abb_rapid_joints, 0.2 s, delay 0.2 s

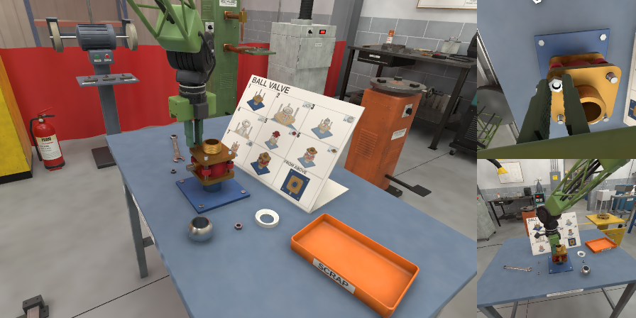R joints -14 45 83 0 52 -56, 943 216 134, 0 0 -100, 94 -35 0, 16. Torso joints 588. Base. Camera 394 -186 466, 79 39 -48, 46 -89 5
MoveAbsJ [-13.8,44.9,83.5,0.0,51.8,-55.5], vmax, fine, tool0;
g_MoveTo 16.3;
Set_torso [587.8];
Set_base [0.0,0.0,0.0];

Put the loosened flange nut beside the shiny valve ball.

MoveAbsJ [-13.8,43.8,82.9,0.0,53.4,-68.9], vmax, fine, tool0;
g_MoveTo 12.5;
Set_base [-0.2,0.0,0.0];
